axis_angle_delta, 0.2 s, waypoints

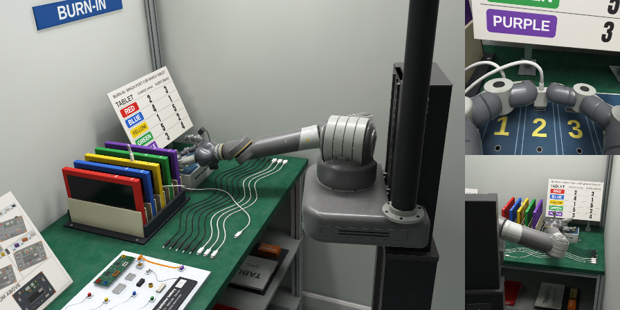R 657 -450 107, 94 -25 -22, -25 -97 5, 8, tips 0 -17 159, 30 95 176, 0 14 161, -30 124 157. Base. Camera 108 1139 854, 19 -89 -41, -98 -18 -6

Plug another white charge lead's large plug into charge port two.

position: 0.0 0.0 -0.4; rotation: 0.28 0.95 -0.17 1.5; gripper: 0.0; thumb: 0.0 1.4 -1.0; index: 0.0 0.0 0.0; middle: 0.0 -2.2 -1.3; ring: 0.0 0.2 -0.2
base: 0.0 0.0 0.0
